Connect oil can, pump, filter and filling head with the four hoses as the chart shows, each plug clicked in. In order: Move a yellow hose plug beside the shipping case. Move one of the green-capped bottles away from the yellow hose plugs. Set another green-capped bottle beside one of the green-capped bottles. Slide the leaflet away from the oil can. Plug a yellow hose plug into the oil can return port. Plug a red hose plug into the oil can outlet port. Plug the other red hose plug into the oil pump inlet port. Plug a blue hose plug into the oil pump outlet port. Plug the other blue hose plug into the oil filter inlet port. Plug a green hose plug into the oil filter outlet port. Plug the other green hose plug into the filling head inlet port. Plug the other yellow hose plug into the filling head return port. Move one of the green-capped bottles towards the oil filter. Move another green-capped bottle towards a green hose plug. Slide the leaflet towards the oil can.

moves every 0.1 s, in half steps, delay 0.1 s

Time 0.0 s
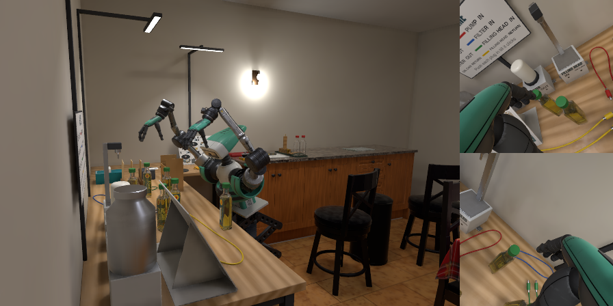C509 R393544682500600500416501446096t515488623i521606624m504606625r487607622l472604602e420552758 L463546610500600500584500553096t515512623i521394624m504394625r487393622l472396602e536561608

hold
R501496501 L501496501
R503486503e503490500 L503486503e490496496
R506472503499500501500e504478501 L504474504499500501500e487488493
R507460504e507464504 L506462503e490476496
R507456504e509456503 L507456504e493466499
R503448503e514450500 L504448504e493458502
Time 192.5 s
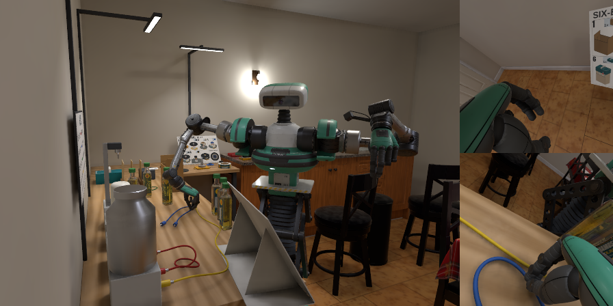C509 R454630638503600506597496522000t515540623i524552625m507553624r490541560l478541554e455523675 L617548483500600500533500594032t515477624i524430625m506430625r490460566l478460560e683534559

Ri501518500m499517501
Ri499509500r500500502l500499503
hold
hold
Rr500500502
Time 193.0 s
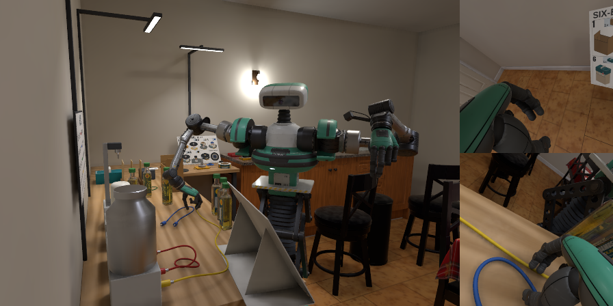C509 R454630638503600506597496522031t515523625i523569626m506570625r490540564l478539560e455523675 L617548483500600500533500594032t515477624i524430625m506430625r490460566l478460560e683534559

hold
R500490500
R500478500
R500464500
R501454501
R501446499
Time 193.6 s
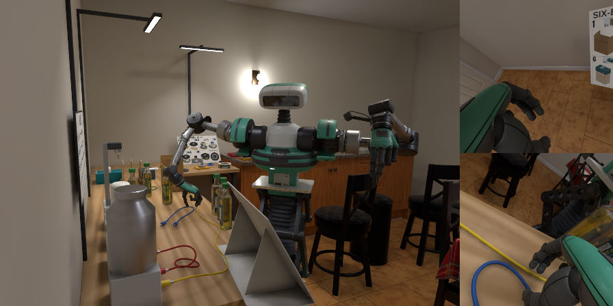C509 R454624638503600506597496522031t515523625i523569626m506570625r490540566l478539560e458519677 L617548483500600500533500594032t515477624i524430625m506430625r490460566l478460560e683534559

R500442500
R500456500
R500478500
hold
hold
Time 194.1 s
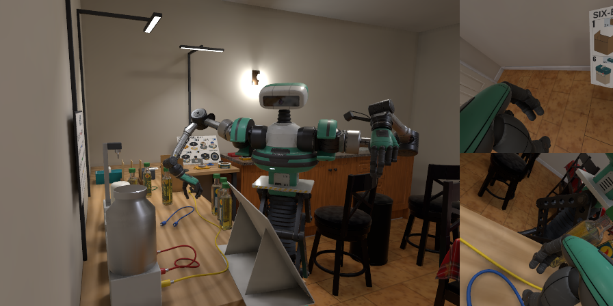C509 R454615638503600506597496522031t515523625i523569626m506570625r490540566l478539560e461515680 L617548483500600500533500594032t515477624i524430625m506430625r490460566l478460560e683534559

hold
R495504470499484501500e483524486
R489510442500468503500
R485512425500460503500
R485512428500460503500
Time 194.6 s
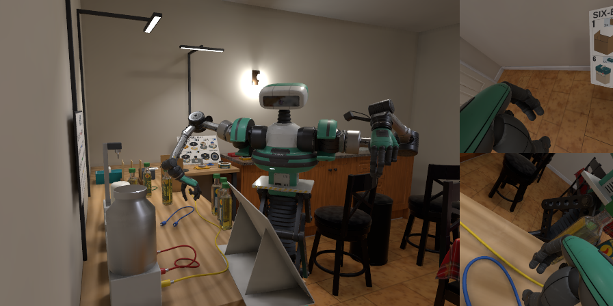C509 R452617629501600506592497539031t515523625i523569626m506570625r490540566l478539560e455522674 L617548483500600500533500594032t515477624i524430625m506430625r490460566l478460560e683534559

R487510435499460504500
R490510441499460504500
R492510445497462503500
R490510446497462503500
R490508452497460503500
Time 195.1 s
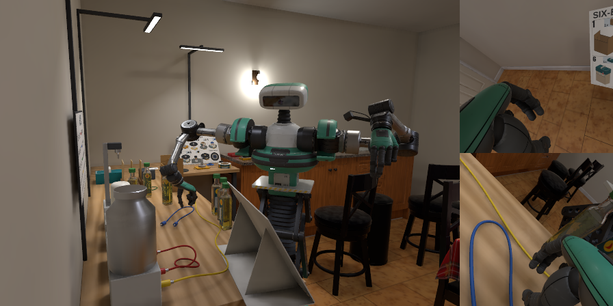C509 R449620612496600504571500570031t515523625i523569626m506570625r490540566l478539560e448532663 L617548483500600500533500594032t515477624i524430625m506430625r490460566l478460560e683534558

R490508455497460503500
R492506459497460503500
R493506463497460503500
R495504468499460501500
R495504470499460501500
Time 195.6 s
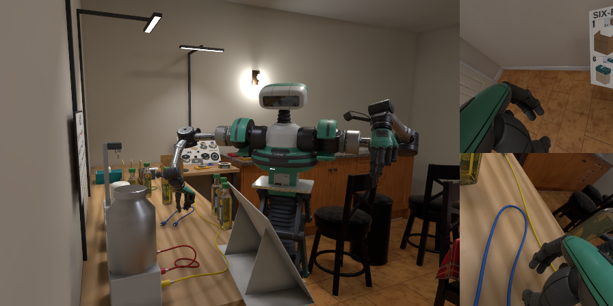C509 R447621603494600500546503589031t515523625i523569626m506570625r490540566l478539560e445540654 L617548483500600500533500594032t515477624i524430625m506430625r490460566l478460560e683534559

R495504476499460501500
R495504479499460501500
R497504483499460501500
R497502486499460501500
R497502489499460501500
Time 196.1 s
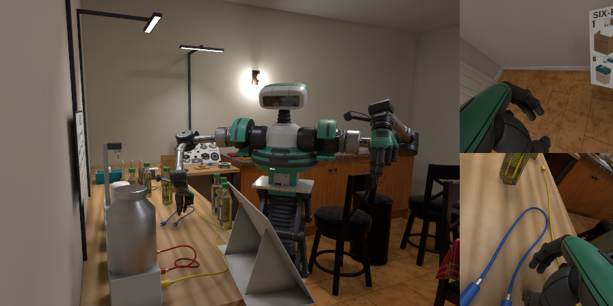C509 R445622598494600497512504599031t515523625i523569626m506570625r490540566l478539560e445543650 L617548483500600500533500594032t515477624i524430625m506430625r490460566l478460560e683534559

R498502490500460500500
R498502493501462501500
R500500494501462501500
R500500497499460501500
R500500500500460500500
